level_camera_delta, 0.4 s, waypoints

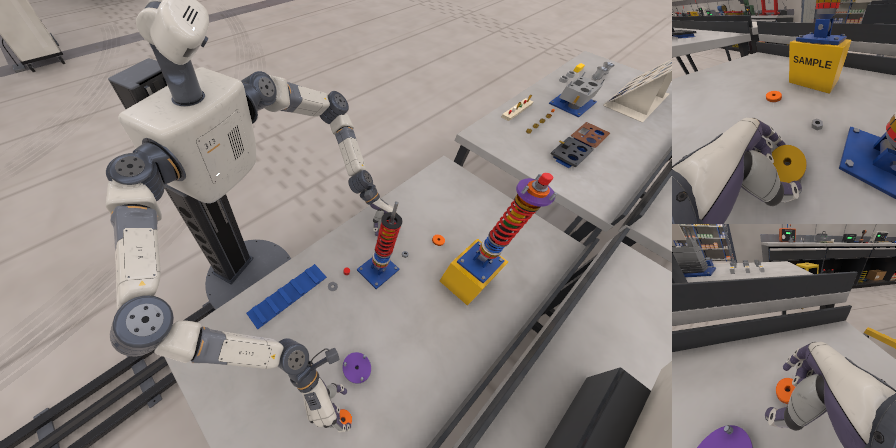R 47 925 101, 57 82 7, 11 0 -99, 41, tips 15 9 124, 15 85 125, 6 44 75, -10 40 66, -22 39 59. L 219 972 696, 1 82 -57, -100 0 -1, 35, tips 15 -12 124, 15 -81 125, 7 -44 65, -10 -41 59, -21 -40 53. Base. Camera 987, 2 80 60, 100 -3 0

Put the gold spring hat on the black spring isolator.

R495512478500502500501t500501500i500500500m500500499r500500499l500500499 L500500500500500500485t500493499i501507499m500500500r500500499l500500500 B500500500
